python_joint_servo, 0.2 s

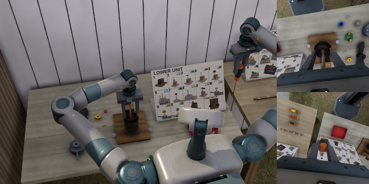R joints 125 64 -95 101 -69 112 -142, 512 -433 1200, 0 1 -100, -5 100 1, 29. L joints 99 33 -93 108 -83 89 -110, 567 125 993, 0 0 -100, 10 100 0, 56. Torso joints 685. Camera -557 356 2287, 69 -17 -70, -27 -96 -3
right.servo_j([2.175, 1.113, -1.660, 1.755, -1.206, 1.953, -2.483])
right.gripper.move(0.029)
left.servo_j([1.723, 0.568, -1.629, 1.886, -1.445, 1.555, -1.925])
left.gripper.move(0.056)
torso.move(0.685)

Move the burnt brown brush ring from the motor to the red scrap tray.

right.servo_j([2.177, 1.112, -1.659, 1.753, -1.205, 1.955, -2.483])
right.gripper.move(0.000)
left.servo_j([1.792, 0.563, -1.610, 1.861, -1.372, 1.595, -1.940])
left.gripper.move(0.046)
